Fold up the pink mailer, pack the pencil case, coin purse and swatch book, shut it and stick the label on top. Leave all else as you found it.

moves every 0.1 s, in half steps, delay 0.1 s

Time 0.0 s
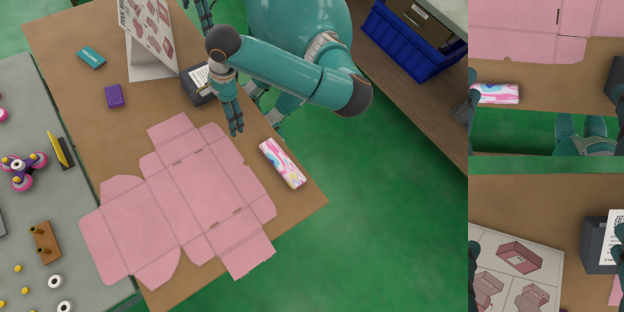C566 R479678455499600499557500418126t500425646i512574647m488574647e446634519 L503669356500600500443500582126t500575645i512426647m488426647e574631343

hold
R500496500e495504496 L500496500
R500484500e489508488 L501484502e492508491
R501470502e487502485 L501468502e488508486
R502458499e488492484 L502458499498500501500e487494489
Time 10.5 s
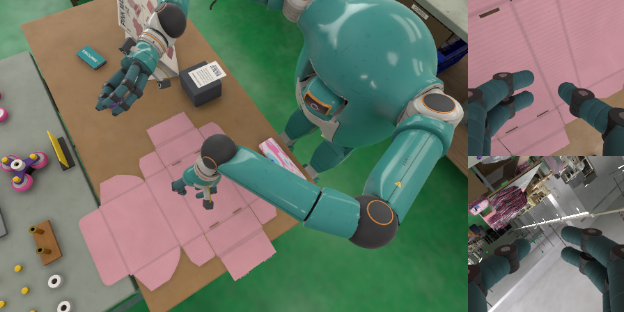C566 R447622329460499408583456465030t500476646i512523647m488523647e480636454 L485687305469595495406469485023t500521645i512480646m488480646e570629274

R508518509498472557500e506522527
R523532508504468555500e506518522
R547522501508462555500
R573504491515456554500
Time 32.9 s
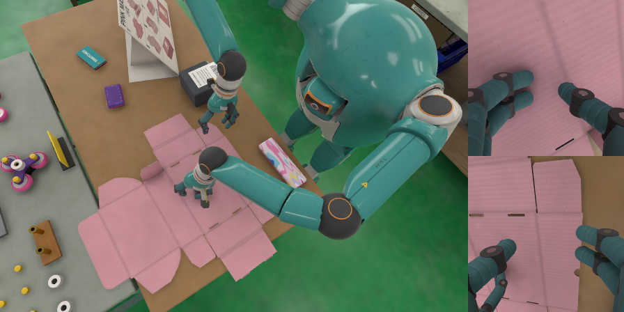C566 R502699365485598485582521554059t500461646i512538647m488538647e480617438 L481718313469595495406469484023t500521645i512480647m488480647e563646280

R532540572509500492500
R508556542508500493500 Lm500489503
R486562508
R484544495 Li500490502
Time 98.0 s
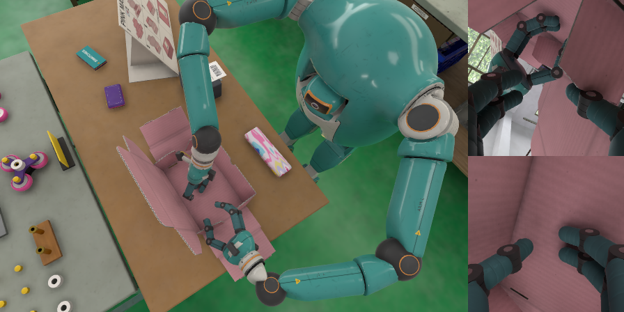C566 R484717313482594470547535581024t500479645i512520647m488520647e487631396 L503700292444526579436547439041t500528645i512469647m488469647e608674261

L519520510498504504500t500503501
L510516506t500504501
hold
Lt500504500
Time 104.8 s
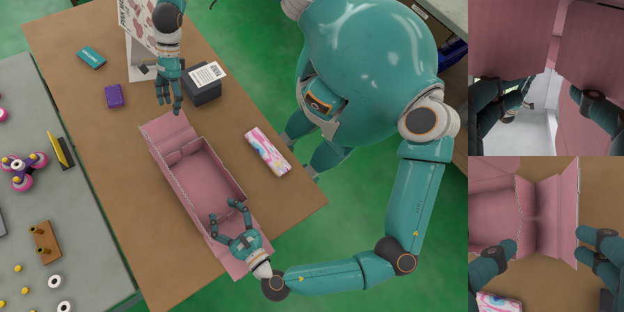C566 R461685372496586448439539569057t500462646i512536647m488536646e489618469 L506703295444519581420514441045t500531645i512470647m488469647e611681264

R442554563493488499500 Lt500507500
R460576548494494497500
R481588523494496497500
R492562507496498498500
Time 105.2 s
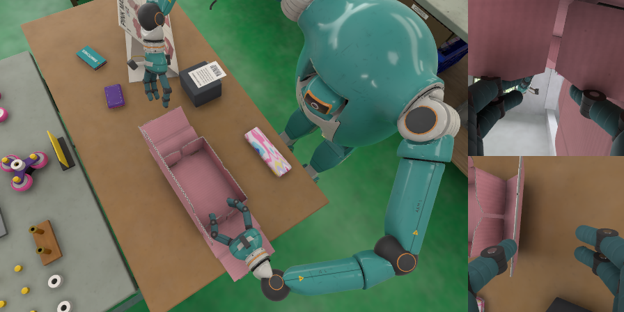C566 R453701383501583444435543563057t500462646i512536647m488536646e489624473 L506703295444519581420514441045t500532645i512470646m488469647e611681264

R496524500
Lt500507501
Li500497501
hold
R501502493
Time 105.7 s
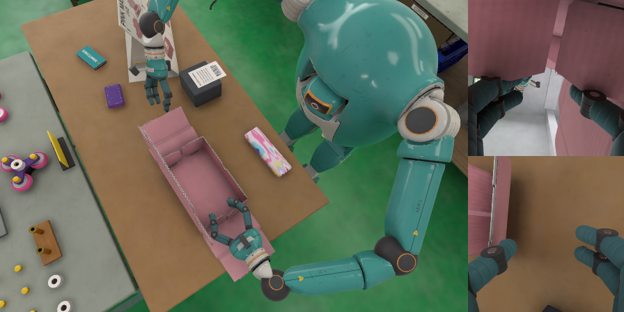C566 R452702383500582443435543563057t500462646i512536647m488536646e489626473 L506703295444519581420514441045t500532645i512470647m488469647e611681264

R511508475
R522512458 Lt500506501
R530510448 Li500497500
R530504448e485492465 Lt500506502
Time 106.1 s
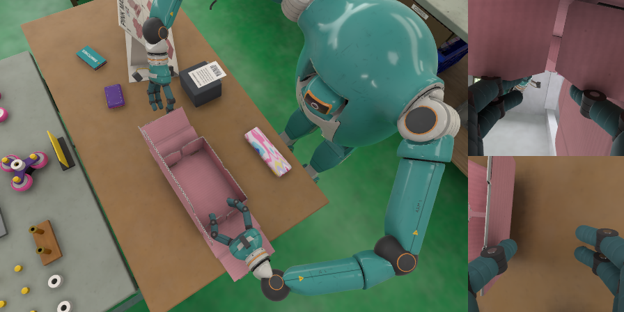C566 R457703376500582443435543563057t500462646i512536647m488536646e487626469 L506703295444519581420514441045t500532645i512470647m488469647e611681264

R531492450
R530480451
R531480450
R531482450499498498500
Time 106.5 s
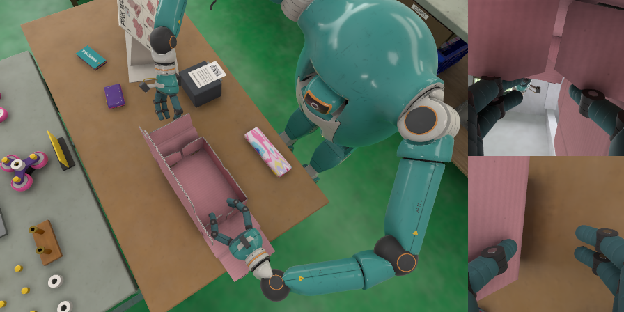C566 R464700365500582443435544563056t500463645i512536647m488536646e484623463 L506703295444519581420514441045t500532646i512470647m488469647e611681264

R533484449 Li500496500
R533488449
R532490447497500499500 Lt500507500
R532496447t500498500
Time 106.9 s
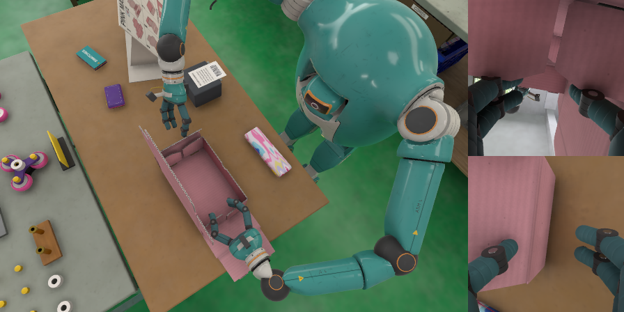C566 R471697355502582442435545562056t500463645i512536647m488536646e482622455 L506703295444519581420514441045t500531646i512470647m488469647e611681264

R533506449e490492455
R532518452503500501500t500502500i500497500m500497500e490492446
R527530462509504504500t500508499i500494499m500494499e491492440
R521540472517506509500t500519496i500486498m500486498e494488437
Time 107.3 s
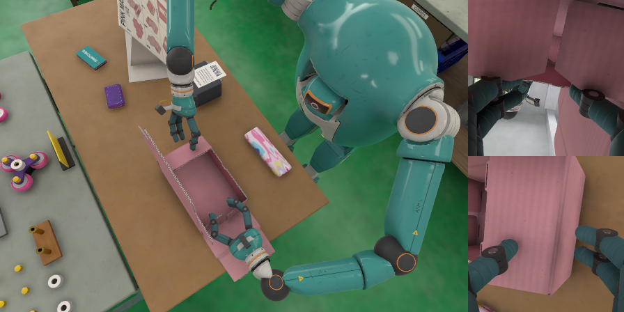C566 R478701345499584445436542564047t500468645i512533646m488532646e480620444 L506703295444519581420514441045t500531646i512470646m488469647e611681264

R513530483521510516500t500528491i500478495m500478495
R508522491527512519500t500500501i500501501m500501501 Lt500507500
R511520491530512520500t500495503i500499501m500499501
R511520491530514520500i500502501m500502501
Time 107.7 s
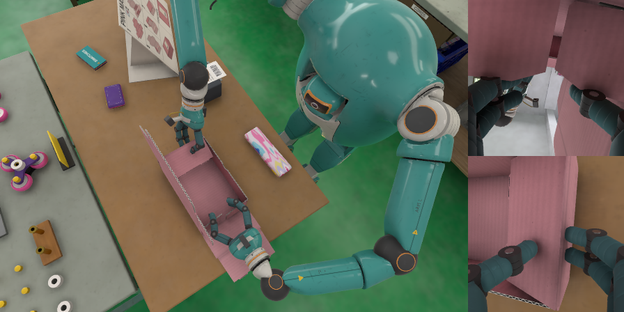C566 R480705344483591463437519575036t500475644i512529646m488529646e481616431 L506703295444519581420514441045t500532645i512469646m488469647e610681264

R506518494528514521500t500501501i500495500m500495500 Li500496501
R502518496528514521500t500504499
R502522499526512517500t500504499i500494499m500494499 Lt500507501
R502526499522510515500t500505499i500493499m500493499
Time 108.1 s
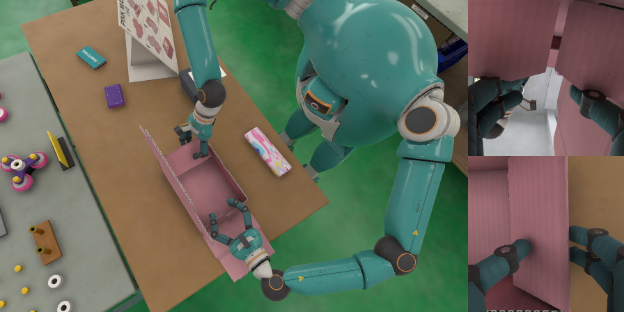C566 R481708344469593480443498582032t500478644i512527646m488527646e483614415 L506703295444519581420515441045t500531645i512469647m488469647e611681264

R501528497518508511500i500493499m500493499 Li500497500
R499528498511506507500t500505499i500493498m500493498
R496524505503500501500t500505499i500491498m500491498
R490518510494496494500t500505499i500491498m500491498 Li500497500
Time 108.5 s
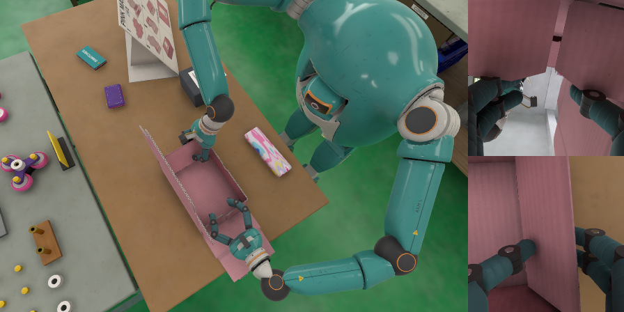C566 R480712344463592489447489584024t500482643i512524645m488523645e484617409 L506703295444519581420515441045t500532645i512469647m488469647e611681264

R487516514492496491500t500505499i500491499m500491499e488506535
R486516515490496490500t500507498e488506539
R487516514487494489500t500509497i500494499m500494499 Lt500507501i500497500
R489514513483492487500t500511497
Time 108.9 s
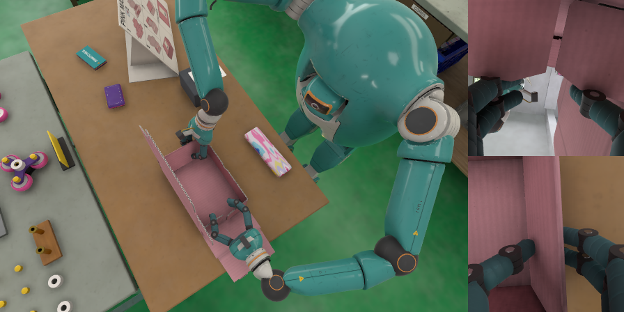C566 R479713346469593479443500582018t500482643i512517645m488517645e482617417 L506703295444519581420515441045t500532645i512469647m488469647e611681264

R490512510486492487500t500512496
R492514509493496492500t500514496i500495499m500495499
R494518506505502502500t500515495i500494499m500494499
R496520505514506508500t500515494i500493498m500493498
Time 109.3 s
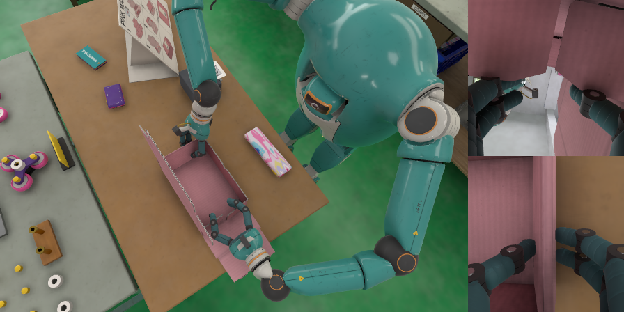C566 R479714346474593472440507580012t500485643i512515645m488515645e481619422 L506703295444519581420514441046t500532645i512470646m488469647e611681264

R496520505516506507500t500515494i500492498m500492498
R496520505512506505500i500491497m500491497 Lt500506501
R496522505509506504500t500513495i500490497m500490497
R496522505508504502500t500512495i500489497m500489497 Li500497501
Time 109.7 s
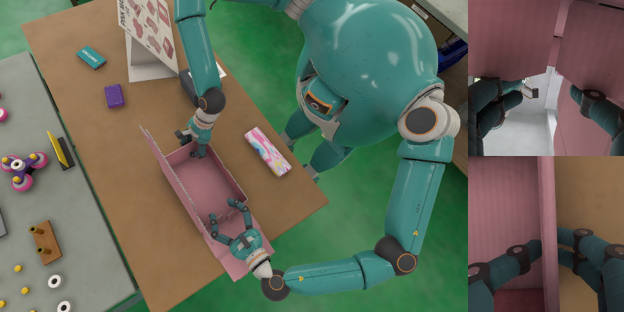C566 R479716346468593481443498582005t500491641i512513644m488513644e482619416 L506703295444519581420514441046t500532646i512470646m488469647e611681264

R496518505501500497500t500512495
R496512505493496492500t500512494i500489496m500488496 Lt500506501
R496512505495496491500t500513494i500487495
Rt500515493m500487495
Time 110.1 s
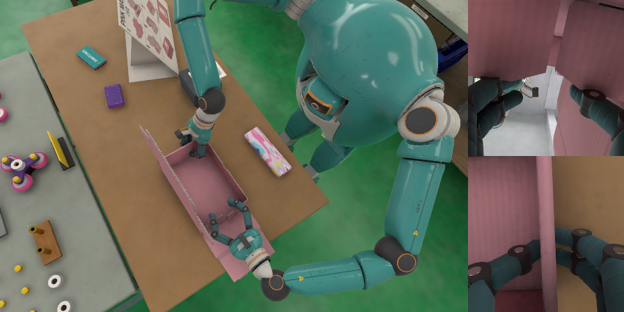C566 R478716346470593478442501582004t500491641i512512644m488512644e481620418 L506703295444519581420514441046t500532646i512469647m488469647e611681264

R498512504 Li500498500
Rt500516492i500486495m500486495
hold
Rt500518491i500485494m500485494 L503528498t500509501i500495500m500497500
L504518495502500495500i500494500
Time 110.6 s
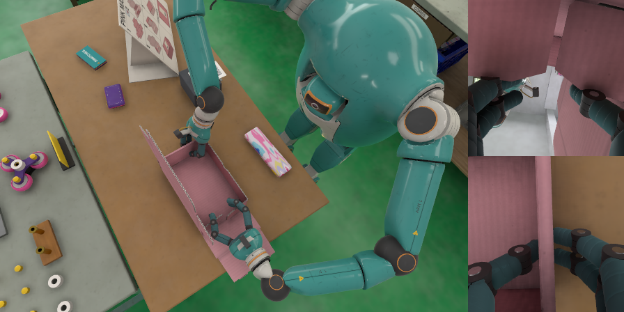C566 R478716347471593478442501581003t500491642i512512644m488512644e481619418 L506703295444519581420514441046t500532646i512469647m488469647e611681264

Rt500519490i500484493m500484493 L504504495502500492500t500499500i500503500m500506499
Rt500520489i500483493m500483493 L503490494498498492500t500495500m500506500
L501476493493500495500
Rt500521488i500482492m500482492 L497468495481504499500t500494499i500506500m500505500
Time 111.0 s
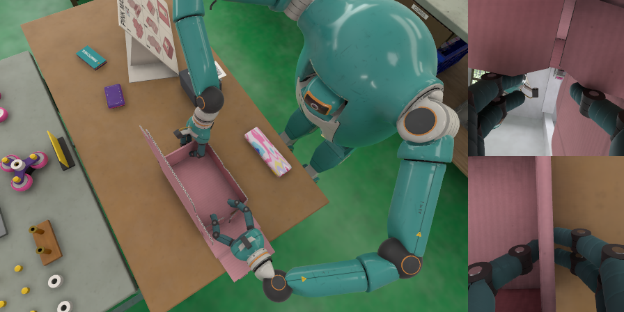C566 R478716346471593478442501581003t500491642i512512644m488512645e481619418 L507700294445525580421515441040t500529646i512472647m488473647e612678262

L495472498470506503500t500493500i500506500m500506500
L495478498465506506500t500494500i500506500m500506500
L496482498465506506500t500494500i500506500m500506500
L495480498465506506500t500494500i500506500m500506500
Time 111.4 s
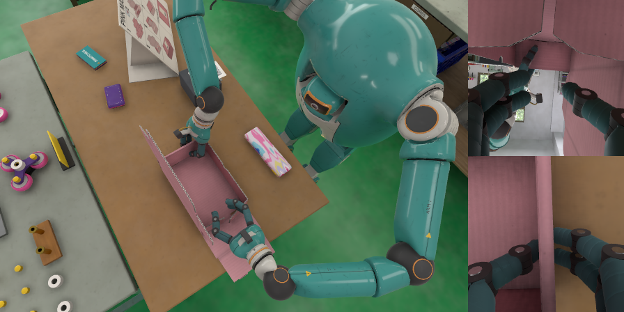C566 R478716346471593478442501581003t500491642i512512644m488512644e481619418 L506695293447543573418496443025t500522646i512479647m488480647e612669259

L494480501464506505500t500494500i500506500m500506500
L492482502464506505500t500494500i500506500m500506500
L491482505465508504500t500494500i500506500m500506500
L486484508465508504500t500494500i500506500m500506500
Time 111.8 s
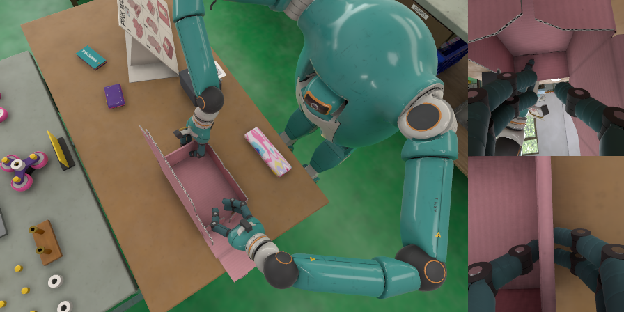C566 R478716346471593478442501581003t500491642i512512644m488512644e481619418 L505691294448557564416481449013t500515646i512485647m488486647e610660256

Rt500522487m500481491 L484486512465510506500t500494500i500506500m500506500
L479488519465512506500t500494500i500506500m500506500
L474490524465512504500t500494500i500506500m500506500
L466494533467514503500i500506500
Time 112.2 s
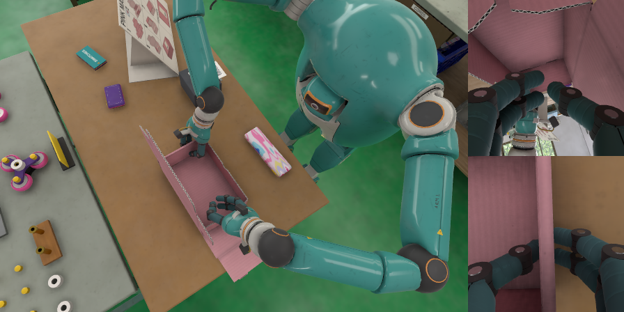C566 R478716346471593478442501581003t500492642i512512644m488512644e481619418 L501688298450570551414465463000t500508646i512492647m488493647e604653256

L461498541467516503500t500494498i500505498m500505498
L457500545469518502500t500491496i500507497m500508497
L454500549469518502500t500491496i500507497m500508497
L453502552468518500500t500495497i500504498m500505498
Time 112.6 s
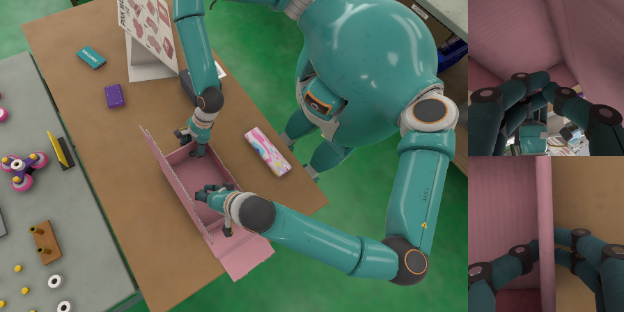C566 R478716346471593478442501581003t500492642i512512644m488512644e481619418 L492688307455580539411457484000t500504645i512496646m488497646e590649261

L453502552466518501500t500499500i500501500m500501500
L452502550467518503500
L453502552469518502500
L451508555473516501500
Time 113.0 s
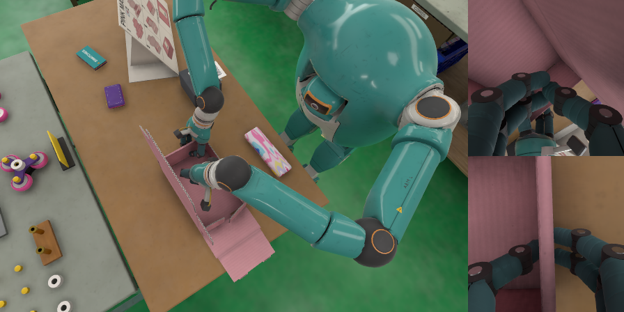C566 R478716346471593478442501581003t500492642i512512644m488512644e481619418 L483688318458587525411455507000t500505646i512495647m488496647e574644270

L449514561478514501500t500499499m500501499
L455520558485508502500
L459522553492504502500
L461526550t500498499m500502499
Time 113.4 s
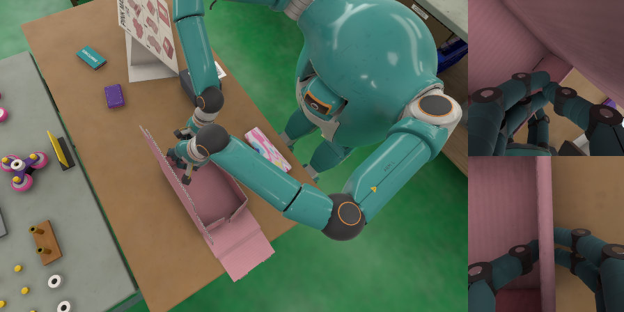C566 R478716346471593478442501581003t500492642i512512644m488512644e481619418 L473692330459589517412456519000t500505645i512496647m488496647e561644281

L467524547500500500500t500497499
L480516530
L492506509
Lt500498499
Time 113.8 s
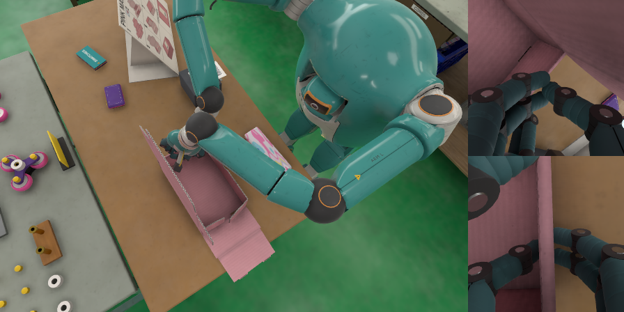C566 R478716346471593478442501581003t500492642i512512644m488512644e481619418 L469695337459589517412456519000t500505645i512496647m488496647e556645287

hold
hold
hold
L500500500
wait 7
Rt500521488i500481491
hold
hold
hold
hold
L493510504
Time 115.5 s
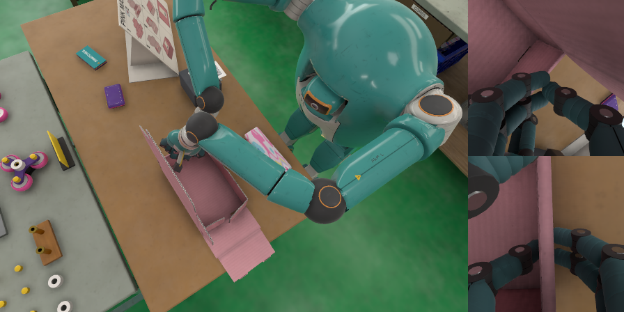C566 R478716346471593478442501581003t500492642i512512644m488511644e481619418 L469695337459589517412456519000t500505645i512496647m488496646e557645287

L487518510
L488520511
L493516508
L496516505
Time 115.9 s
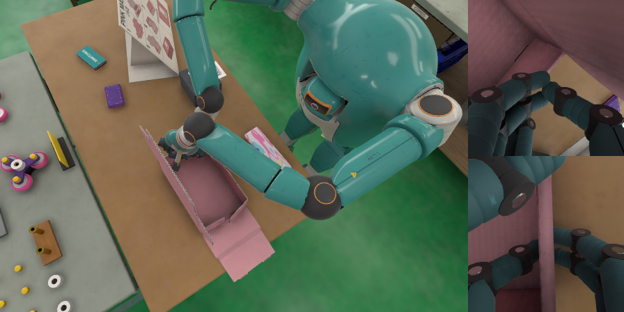C566 R478716346471593478442501581003t500492642i512512644m488511644e481619418 L467698339459589517412456519000t500505645i512496647m488496646e555647290

L497516502
L499518498
L501518497
L500522496i500501500
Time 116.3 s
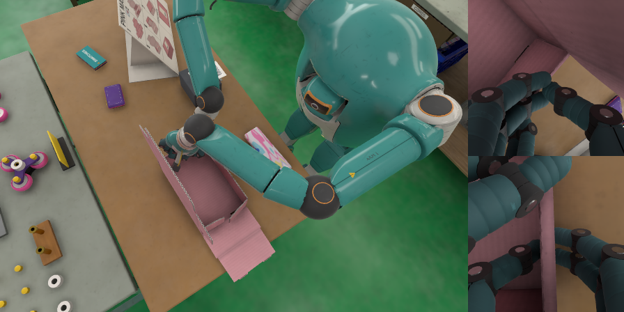C566 R478716347471593478442501582003t500492642i512512644m488511644e481619418 L467700339458589517413455519000t500505645i512497645m488497646e555648290

Rt500516492i500486494m500485493 L500528496t500497499
Rt500506497i500495498m500495498 L500530496502500499500
Rt500499500i500501500m500501500 L501532493502500499500t500496498m500499501
Rt500498500i500502500m500502500 L500532491502500499500t500492497i500500501m500501501
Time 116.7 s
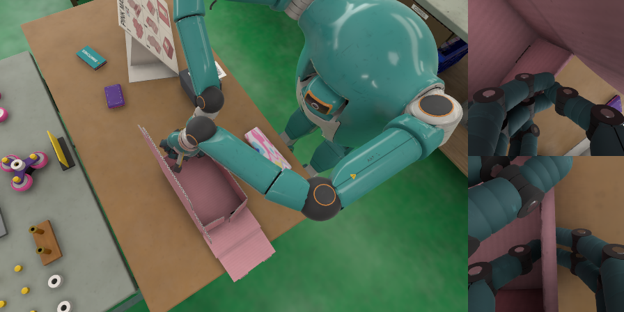C566 R479717347471593478442501582006t500490642i512513645m488513645e481620418 L467702339457588519413454519000t500507646i512501644m488502644e556650289

Rt500497500i500503500m500503500 L500532491502500499500
Rt500497500i500503500m500503500 L500532491502500499500m500499501
Ri500502500
hold
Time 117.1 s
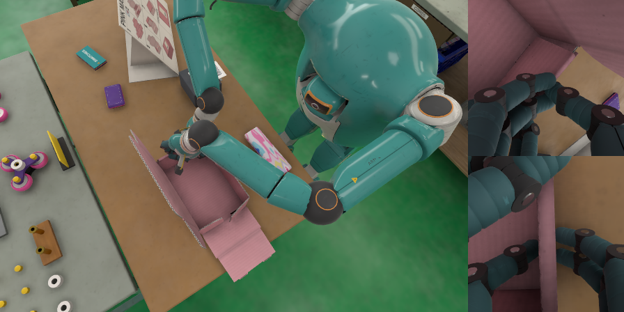C566 R479717347471593478442501581012t500487642i512516645m488516645e481620418 L468702339456587521414452518000t500508646i512501643m488502644e557651287

hold
hold
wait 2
R495502498
hold
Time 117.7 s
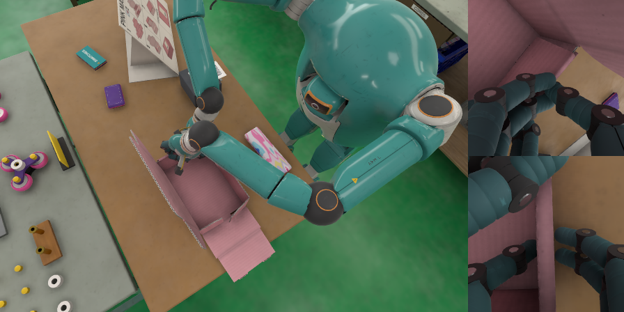C566 R479717347471593478442501581013t500486642i512516645m488516645e481620418 L468702339455587521414452518000t500508646i512501643m488502644e557651287

hold
hold
L498534492500500496500
L498536492502502499500
L500540491503502498500
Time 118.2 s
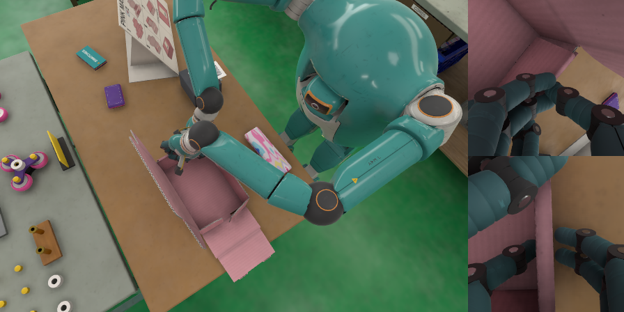C566 R478717347471593478442501582013t500486642i512516645m488516645e481620418 L467702338455586522415451518000t500508646i512501643m488503643e558651286

L501542493503500498500
L501544493503500498500
R496502500t500498501i500501501m500501501 L502544492503502498500
Rt500495502i500503501m500503501
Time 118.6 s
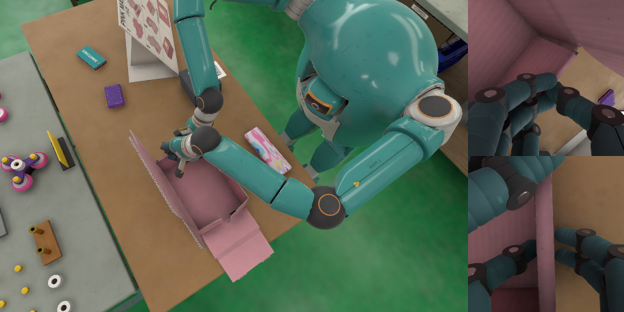C566 R478717347471593478442501582013t500486642i512516645m488516645e481620418 L467702338452584526417448517000t500508646i512502643m488504643e560653285

Rt500494502i500503501m500503501 L502544495
Rt500495502i500503501m500503501
Rt500496501
Ri500502501m500502501
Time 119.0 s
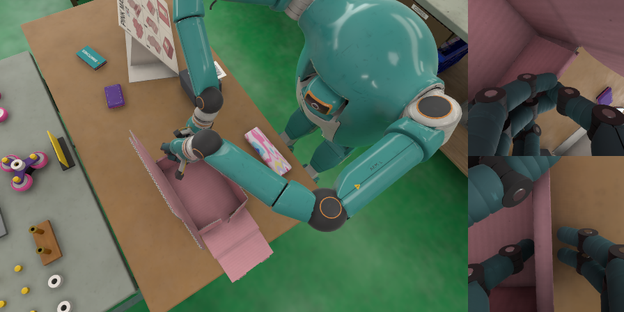C566 R478717347471593478442501581023t500480645i512519646m488520646e481620418 L467702338452583527417446517000t500509646i512502643m488504643e560654284

Rt500498501
Rt500495500i500505500m500505500 L502540496
Rt500494500i500506500m500506500 L502530496494498490500
R496500498 L502518496491496489500
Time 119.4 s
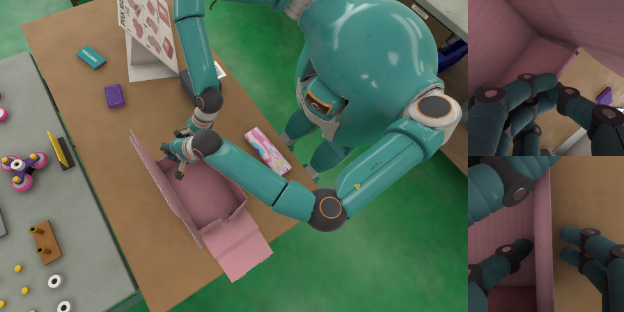C566 R478717347471593478442501582033t500474645i512524646m488525647e481620418 L467702338453585525416448517000t500508646i512502643m488504643e559653285

R497494499 L502506496490496487500
R499486498 L502496496491498489500
R500482500 L502482496491498492500
R500482500e504484502 L503470498493498495500t500493497
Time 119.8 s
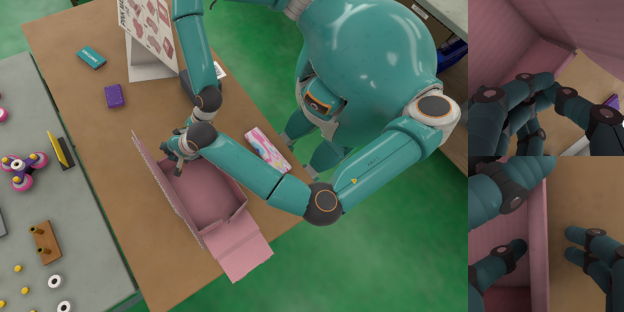C566 R478714347471593478442501581036t500473645i512526647m488526647e481619419 L468699337458589519413455519000t500505646i512498645m488499645e557649287

R500484500e504486500 L508454491495500496500t500500499i500495501m500495501
R501484502e503486505 L519450477498502497500t500512500i500485502m500484502
R500478500497500499500e502484512 L537460456501510497500t500520500i500478501m500482501
R500476500495498496500 L554482437500516496500t500518500m500480501
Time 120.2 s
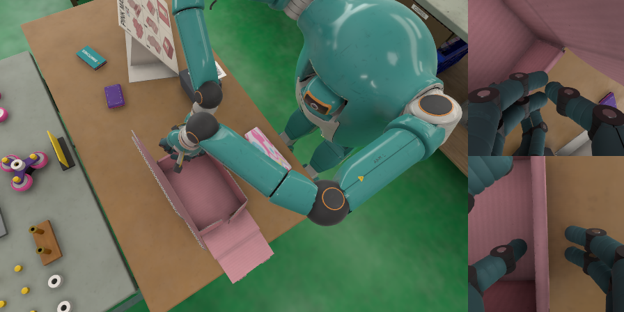C566 R478710347471593477442502581036t500473645i512526647m488526647e482615421 L472691332460590519413457522011t500515646i512486647m488488647e560643283

R499470498493496495500 L562492428499518494500t500511500
R497466499491496492500 L565494428501520493500i500495500m500493500
R497464502489496493500 L567494427501520493500
R497464502488494491500 L567494427501520493500
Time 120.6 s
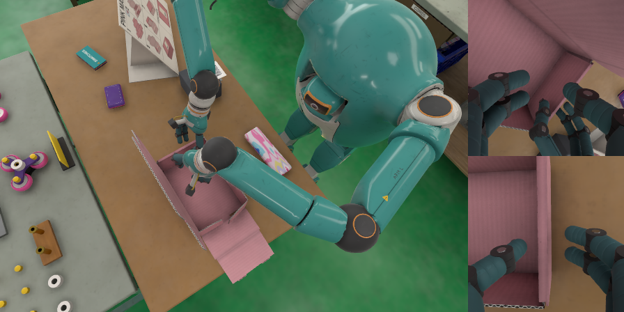C566 R477703347476593470440510579036t500473645i512526647m488526647e482612428 L486688317466591523415460534033t500526646i512476647m488475647e573643270

R498464501488494491500 L565496428500520491500e560490459
R496468498491498492500t500503500i500496500m500496500 L562496430499520494500
R500480488492512491500t500504500i500495500m500495500 L550500442499518498500
R503494480496526489500i500495500m500495500 L534504458501516502500
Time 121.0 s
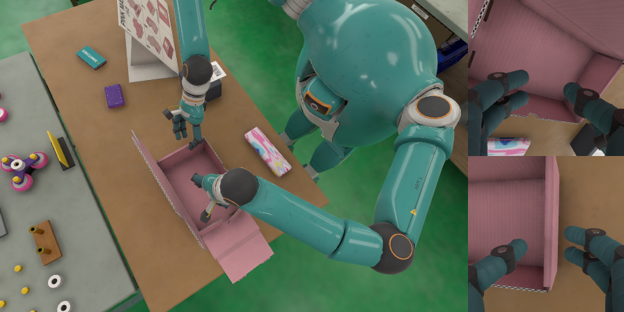C566 R477696346482591463442520579032t500475645i512524647m488524647e482611434 L499687303473592527420463546033t500526646i512475647m488475647e585641262

R505500476498532488500t500504500m500496500e502494471 L527506466499516503500
R505500476498534488500t500503499i500497499m500497499 L525508467499514503500
R507498475496534489500t500512496i500490497m500490497 L527506466500514504500
R507502475497534490500t500502500i500498500m500497500 L527508466500514504500
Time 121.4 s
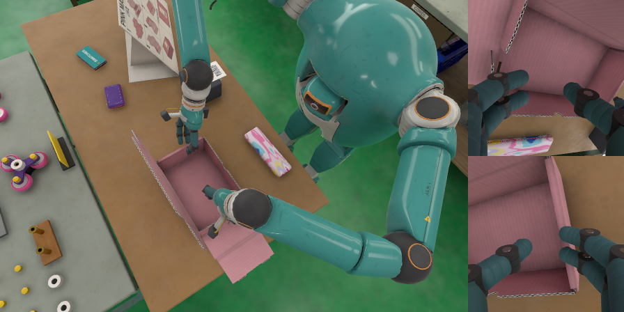C566 R478695341482592466465526590020t500481644i512518646m488518646e483611428 L504688295473592530427460555033t500526646i512475647m488475647e592642259

R506500474497534490500t500508498i500493498m500493498 L527506466500514504500
R507500475498534488500t500495503i500504502m500505502 L525506467500514504500
R505500476498534488500m500505501 L527506466500514504500
R505500476498534488500 L527506466500514504500
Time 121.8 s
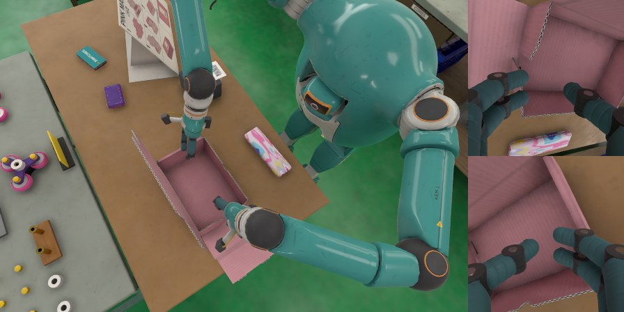C566 R479695336482593469491530595019t500481645i512517646m488518646e483611421 L510689288473590533434458562033t500526646i512475647m488475647e600643257

R505498476496534489500 L527508466499514503500
R505498476497534490500t500499500 L525508467499514503500
R507500475499534489500i500501500e509496467 L525508467500512504500
R506500474496534489500 L527510466500510504500
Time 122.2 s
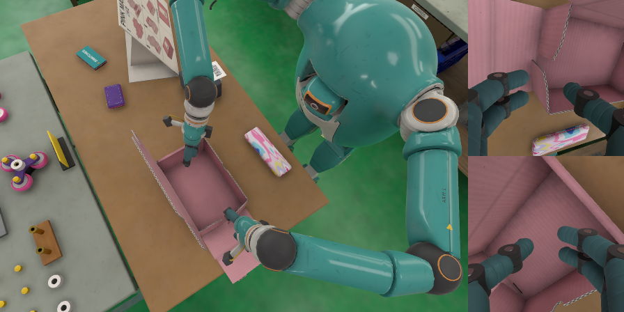C566 R481695331482594471518532593024t500479646i512519647m488520646e484612415 L516691281473590535442456569033t500526646i512475647m488475647e606644255

R503502473496534489500 L527512466499510503500
R504514475496532489500 L525514467501508502500
R501528469495530491500 L523512468501506502500
R498546469496526493500 L523514468498506501500
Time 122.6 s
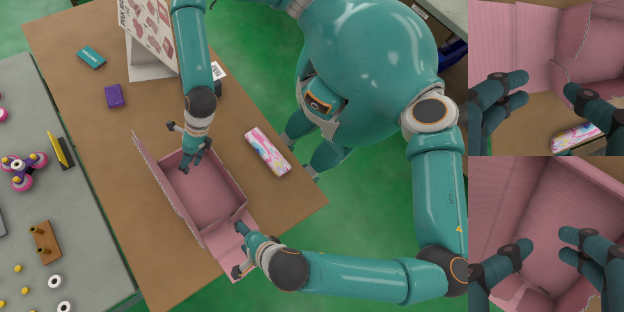C566 R481699324483595473544532584024t500479646i512520647m488520646e485614409 L522694273474589537448454572033t500526646i512475647m488475647e611644254

R496566472495516496500 L523518468
R494576481496506500500 L522520467500502500500
R494572490497500502500e499538478 L522520469
R496558498e500528484 L522520469
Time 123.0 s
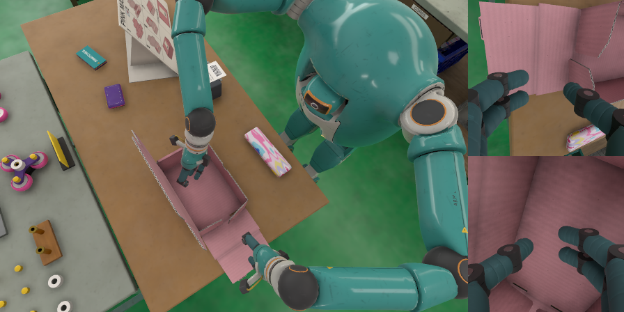C566 R480712320482594471549534581024t500479646i512520647m488520646e485623402 L526697267474589537449455573033t500526646i512475647m488475647e615645254

R498536501 L523522471
R500516500 L520520470
R502514499 L517530477
R500514500 L512536481500502500500
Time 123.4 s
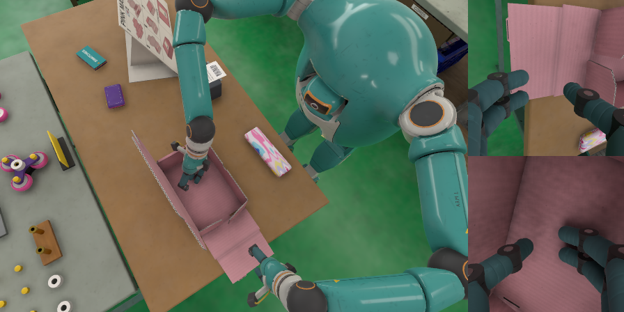C566 R480718320482594471548534581024t500479646i512520647m488520646e485626401 L530702261474589537449454573033t500526646i512475647m488475647e619647254

R500514500 L506540490
R500516500 L501540497
R499516498 L498526501
Ri500503502m500503502
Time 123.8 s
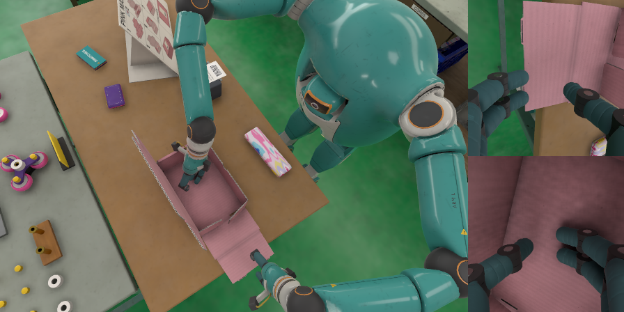C566 R480718320482594471548534581021t500479646i512517645m488518645e485626401 L531709260474589538450454573033t500526646i512475647m488475647e619650254

Ri500504502
Ri500505502m500504503
Ri500506503m500505504
Rm500506504
Ri500507503 L498500497
Rm500507503
